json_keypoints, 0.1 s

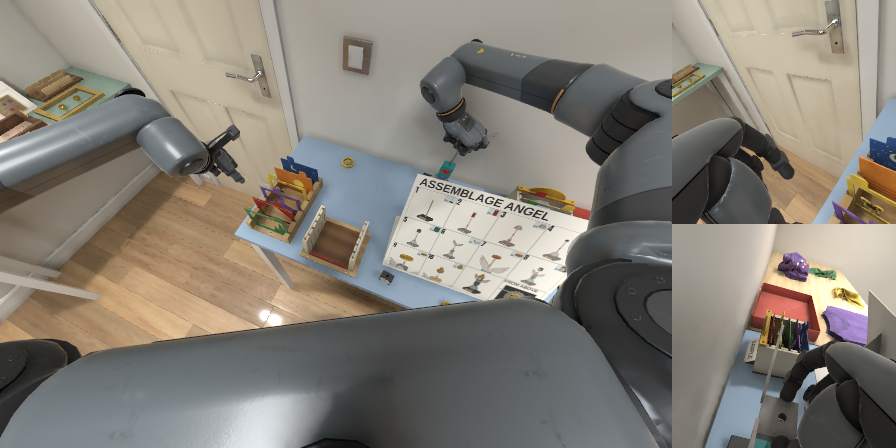R 584 -432 213, 23 -24 -94, -72 -69 0, 18, tips 17 22 108, 26 69 109, 6 45 64, -13 42 57. L 547 209 231, 11 -26 -96, -85 -52 4, 26, tips 17 -17 123, 26 -75 125, 6 -43 75, -13 -40 66. Base. Head -7 61. Camera 115 -8 680, 48 -6 -88, -12 -99 0
{"right": {"points": [556.6, -403.7, 326.5, 598.2, -419.1, 213.4, 570.8, -445.4, 213.3], "thumb": [16.6, 22.4, 107.7], "index": [26.0, 68.9, 108.7], "middle": [5.6, 44.9, 63.6], "ring": [-13.5, 42.2, 57.0]}, "left": {"points": [533.3, 240.2, 346.3, 527.3, 197.3, 232.1, 566.2, 220.9, 230.2], "thumb": [16.6, -17.2, 123.5], "index": [26.1, -75.2, 125.0], "middle": [5.6, -43.4, 74.6], "ring": [-13.1, -40.3, 66.4]}, "base": [0.0, 0.0, 0.000], "head": [-0.118, 1.068]}

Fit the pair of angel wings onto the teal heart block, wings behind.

{"right": {"points": [555.6, -404.5, 322.4, 591.9, -425.2, 209.2, 575.3, -441.1, 209.2], "thumb": [17.6, 27.1, 106.3], "index": [25.0, 62.8, 106.6], "middle": [5.6, 44.9, 63.5], "ring": [-13.3, 41.4, 57.7]}, "left": {"points": [533.3, 240.3, 346.2, 527.3, 197.4, 232.0, 566.3, 221.0, 230.2], "thumb": [16.5, -17.3, 123.5], "index": [26.2, -75.2, 125.0], "middle": [5.6, -44.3, 73.9], "ring": [-13.3, -40.6, 66.1]}, "base": [-0.1, 0.0, 0.000]}
